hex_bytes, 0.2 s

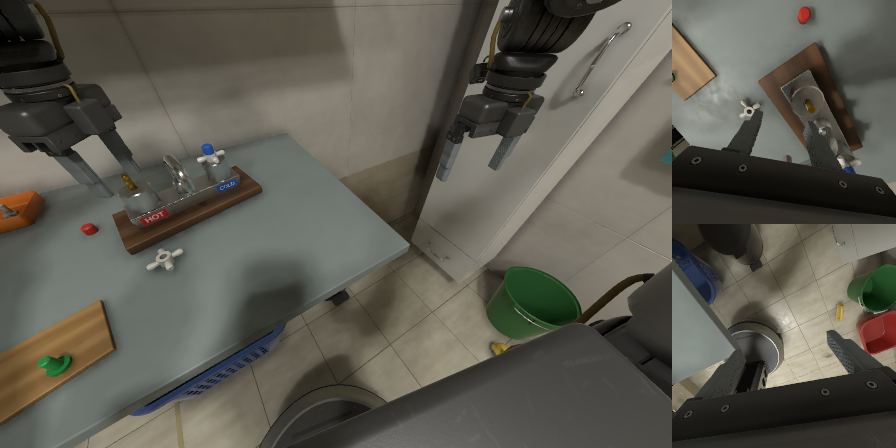R 251 224 367, 0 100 0, 95 0 31, 110. L -357 207 309, 0 100 1, 2 -1 100, 56. Base. Head -18 45. Camera 343, 0 71 70, 100 0 0

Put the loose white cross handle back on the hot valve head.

80080080080080080000071E6CD9578008008008A7800800800800800
